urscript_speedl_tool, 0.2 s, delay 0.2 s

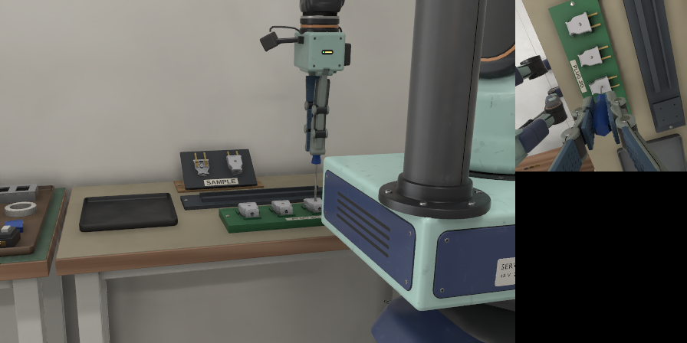R 100 190 960, 0 100 2, -19 -2 98, 16. Base. Camera 1179, 0 25 97, 100 -1 0

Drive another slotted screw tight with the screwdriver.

speedl(in_tool([0.002, -0.005, 0.006, 0.01, 0.00, 0.48]), a=5)
rq_move(255)
set_base([0.000, 0.000, 0.00])
